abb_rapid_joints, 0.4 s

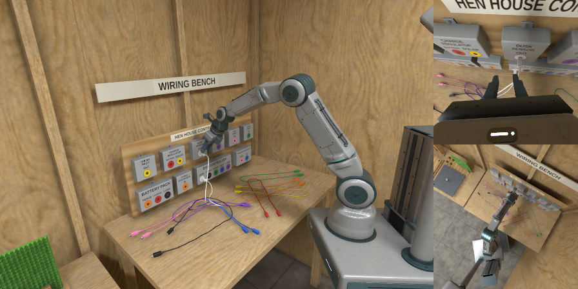R joints 21 27 -18 90 22 30 -20, 615 -361 268, 50 -28 -82, -49 -87 0, 31. Torso joints 517. Base. Camera 445 765 658, 9 -95 -31, -100 -8 -5
MoveAbsJ [21.1,27.5,-17.9,89.6,22.1,30.4,-20.5], vmax, fine, tool0;
g_MoveTo 30.7;
Set_torso [516.9];
Set_base [0.0,0.0,0.0];

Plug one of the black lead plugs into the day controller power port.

MoveAbsJ [31.7,28.4,0.6,91.7,29.4,31.4,-48.6], vmax, fine, tool0;
Set_base [0.3,0.0,0.0];
